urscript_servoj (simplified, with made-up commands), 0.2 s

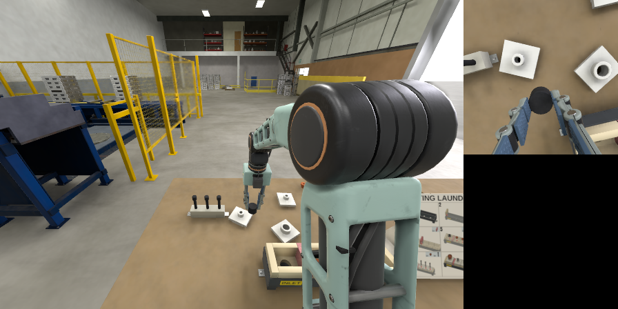R joints -14 14 -9 105 3 58 4, 483 47 179, 4 1 -100, -1 -100 -1, 36. Torso joints 337. Base. Camera 11 135 653, 89 0 -46, 0 -100 0
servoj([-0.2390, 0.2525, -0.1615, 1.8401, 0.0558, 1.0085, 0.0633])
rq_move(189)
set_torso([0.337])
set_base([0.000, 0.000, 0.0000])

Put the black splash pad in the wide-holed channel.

servoj([-0.2154, 0.1542, -0.1772, 1.9664, 0.0397, 0.9881, 0.0280])
rq_move(209)
